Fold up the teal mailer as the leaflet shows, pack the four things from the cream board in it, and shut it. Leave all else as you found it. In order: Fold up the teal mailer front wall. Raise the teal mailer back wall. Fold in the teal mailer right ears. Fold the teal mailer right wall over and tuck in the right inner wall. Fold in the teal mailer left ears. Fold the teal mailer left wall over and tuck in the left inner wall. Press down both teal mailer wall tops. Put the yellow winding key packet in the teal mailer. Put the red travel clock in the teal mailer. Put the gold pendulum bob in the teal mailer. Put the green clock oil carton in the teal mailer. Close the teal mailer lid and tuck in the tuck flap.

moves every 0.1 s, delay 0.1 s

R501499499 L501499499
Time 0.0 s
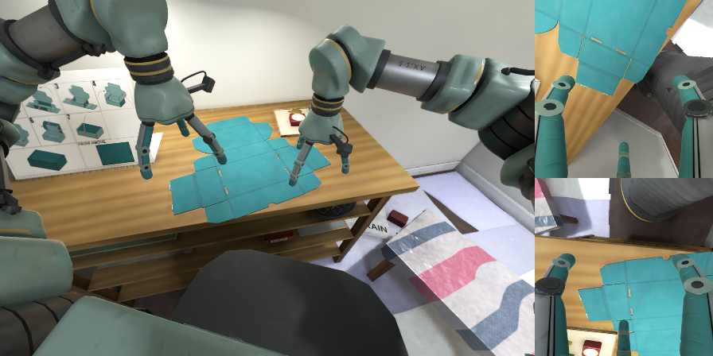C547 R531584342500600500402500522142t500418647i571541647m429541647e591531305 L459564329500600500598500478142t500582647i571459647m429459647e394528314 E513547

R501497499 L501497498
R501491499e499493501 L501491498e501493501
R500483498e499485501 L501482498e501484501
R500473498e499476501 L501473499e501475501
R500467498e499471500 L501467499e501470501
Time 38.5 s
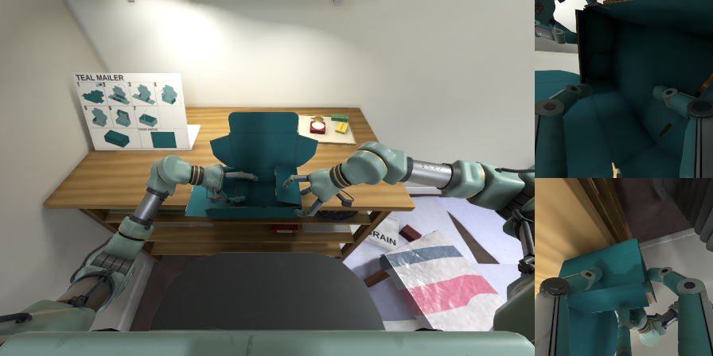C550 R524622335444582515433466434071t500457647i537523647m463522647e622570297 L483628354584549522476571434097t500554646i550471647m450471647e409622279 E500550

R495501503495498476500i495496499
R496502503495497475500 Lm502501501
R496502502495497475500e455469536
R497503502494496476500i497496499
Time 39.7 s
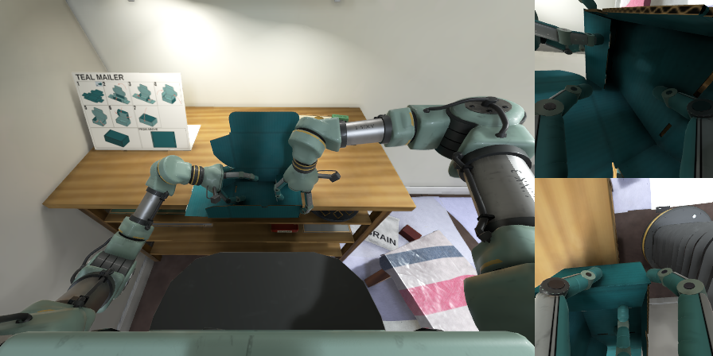C550 R525625336499600500444500417073t500457647i537524647m460522647e592550321 L483628353585549522476571434097t500554646i550471647m450471647e409622279 E500550

R503504513i498493500
R502504513i498497500m504497500
R501504513i500502500m504496499
R501504513i501504500
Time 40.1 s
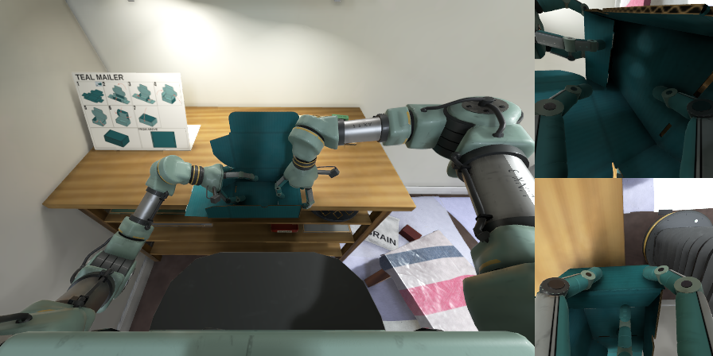C550 R526626340499600500446500416070t500457647i536518647m462524647e591550321 L483628353585549522476571434097t500554646i550471647m450471647e409622279 E500550

R501504513500501499500m503496499
Rm502496499
hold
Rm501496500 Lm502502500
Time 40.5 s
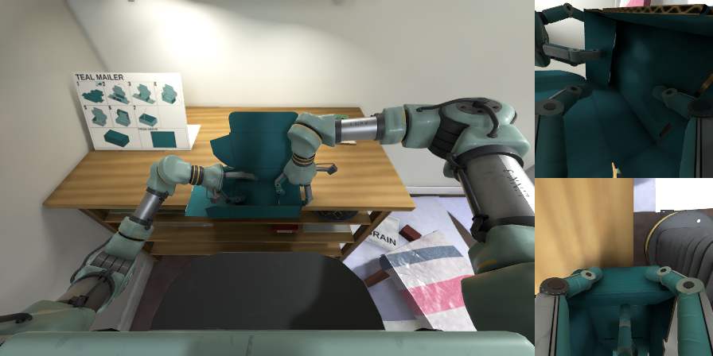C550 R526628343500600500446500416070t500457647i537521647m464523646e590551322 L483628353585549522476571434097t500554646i550471647m450471647e409622279 E500550

R501500501m500496500
Rm500495500
hold
R501501501t500506500i496498500m500499500
R501503503500501498500
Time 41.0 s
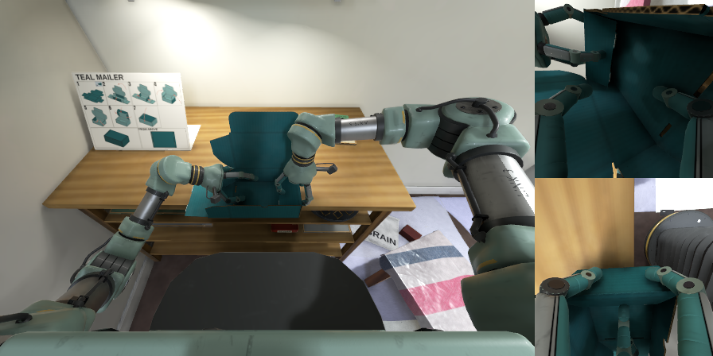C550 R526628344500600500446500416070t500457647i537521647m463521646e590551322 L483628353585549522476571434097t500554646i550471647m450471647e409622279 E500550

R502505504500502497500t500506500i496498500
R502506504500502496500t500506500i496497500m500500501
R502506504500502496500t500506500i495497500
R502506505500502496500t500506500
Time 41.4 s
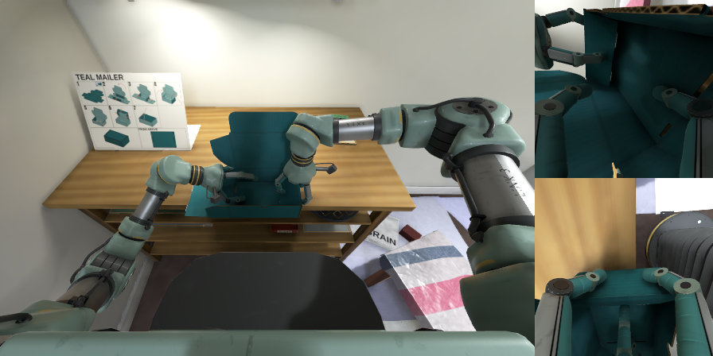C550 R526629345502600500445501417062t500464647i533519647m463523646e589551322 L483628353585549522476571434097t500554646i550471647m450471647e409622279 E500550

R502506505500502496500t500506500i495498500m500499500
R502507505500502496500t500506500i495498500
R502506505500502496500t500506500i495497500
R502506505500502496500t500506500i495497500m499498500
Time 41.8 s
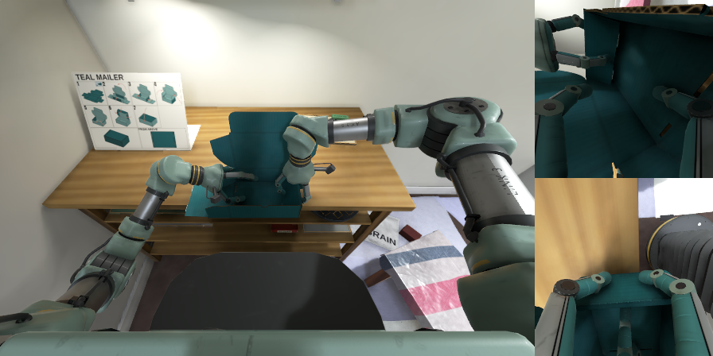C550 R527631346506600500443504418054t500472647i528516647m463524647e586551323 L483628353585549522476571434097t500554646i550471647m450471647e409622279 E500550

R502505504500498497500t500506500i495497500 Lt500537493
R502504502500492498500t500506500i495497500
R501502501499487499500t500506500i495497500
R500500500498484499500t500506500i495497500
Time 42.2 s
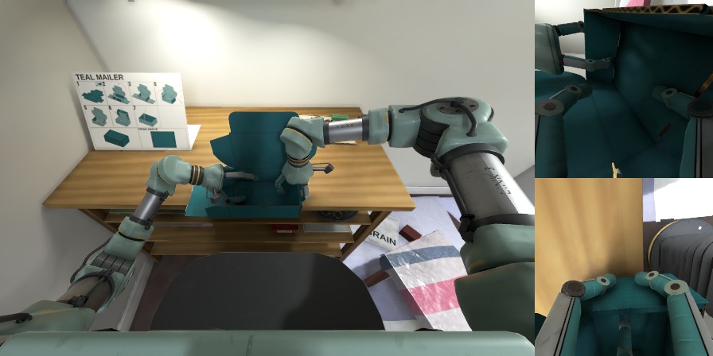C550 R528632347510600500445505417045t500479647i522513647m462524647e584551324 L483628353585549522476571434097t500554646i550471647m450471647e409622279 E500550

R500500500498482500500i495497500
R500500499498482500500t500500499i495497500
R499500499498484500500t500500499i495497500m501501500
Ri495497500
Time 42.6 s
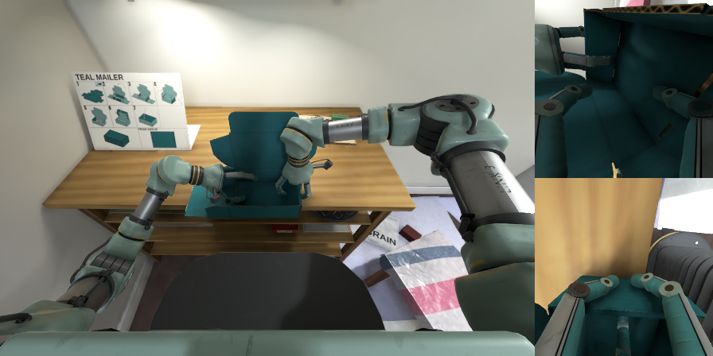C550 R528632348510599500461504408039t500483648i517509647m459521647e583550324 L483628353585549522476571434097t500554646i550471647m450471647e409622279 E500550

Ri495497500m501502500
Ri495497499
Ri495497499
Ri495497500m501502500
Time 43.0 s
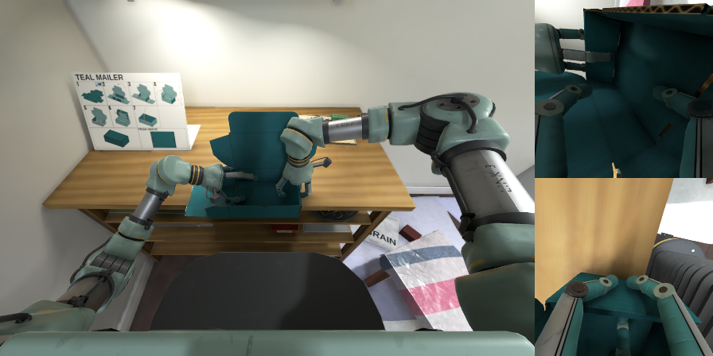C550 R528633347510599500469503405036t500482647i511506647m458522647e583550324 L483628353584549522476571434097t500554646i550471647m450471646e409622279 E500550

Rt500506497i494497497m507498499
Rt500507497i493497496m509497499
R496500500t500508497i493496495m511496499 Lm503501500
Rt500508497i492496495m511496499
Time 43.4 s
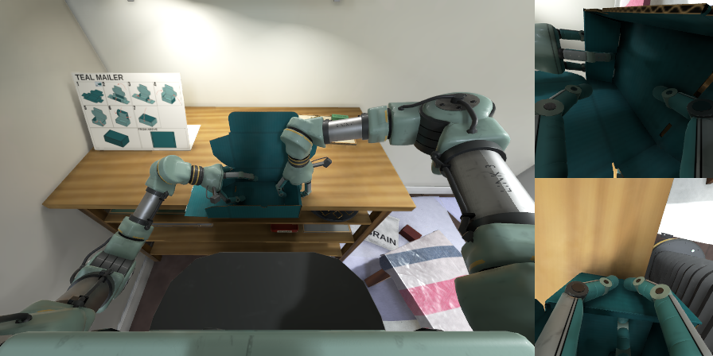C550 R528633347511599500469503405032t500483646i508504646m459522646e583550324 L483628353584549522476571434097t500554646i550471647m450471646e409622279 E500550

R496499499t500509497i491496495m510495499
Rt500510496i490496494m510495498
Rt500511496i489495494m511494498
Rt500511495i488494493m511494497
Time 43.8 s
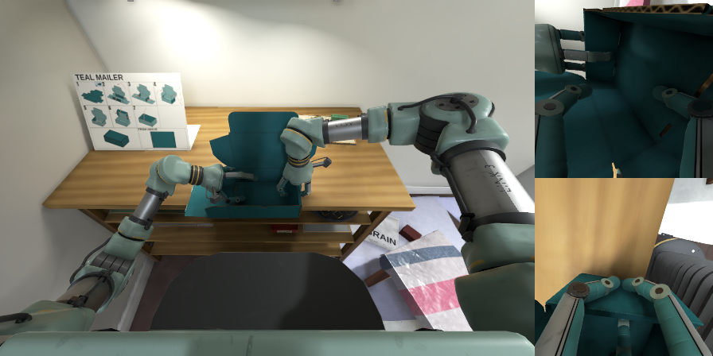C550 R528633348511599500469503405025t500485646i506503645m465520646e583550324 L483628353584549522476571434097t500554646i550471647m450471646e408621278 E500550

Rt500512495i487494492m511494497
Rt500512495i486493492m511494497
Rt500513494i485493491m511494497
Ri484493490m512493496
Rt500514493i484492489m513493496
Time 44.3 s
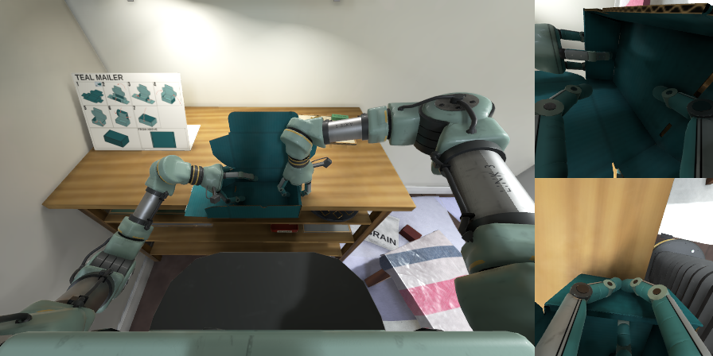C550 R528633347511599500469503405018t500489646i504501645m469517645e583550324 L483628353584549522476571434097t500554646i550471647m450471646e408621278 E500550

Ri483492488m515492495 Lt500537494m502502501
Rt500515492i482491487m516492495
Ri481491486m517491494
Rt500516491m518491494
Rt500517490i480490485m519490493 Lt500537493
Ri479490484
Rt500518489i478489483m521489492 Lm503501500
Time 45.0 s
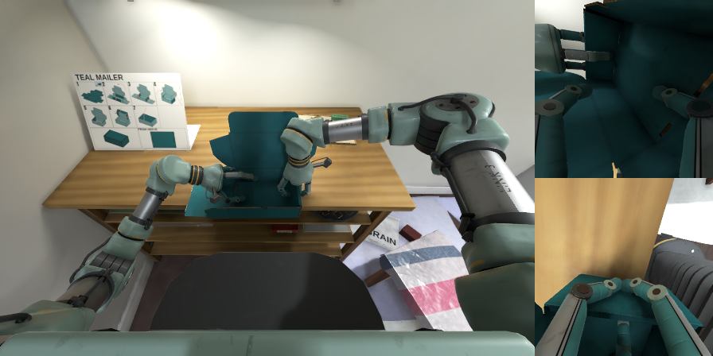C550 R528633347511599500469503405017t500489645i504500644m470517645e583550324 L483628353584549522476571434097t500554646i550471647m449471647e408621278 E500550

Rt500519489i477489482m522488491
Rt500519488i476488481m523488490
hold
Rt500521487i475487479m524487489
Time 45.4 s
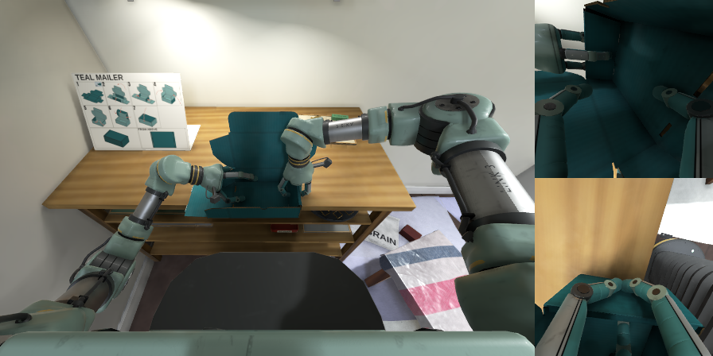C550 R528633347511599499469503405016t500490645i504500644m471516645e583550324 L483628353584549522476571434097t500554646i550471647m450471647e408621279 E500550

Ri474487478m524487489
Rt500522486i474487477m524487488 Lt500538493
Ri473486476m523487488
Rt500522485i473485475m521488489
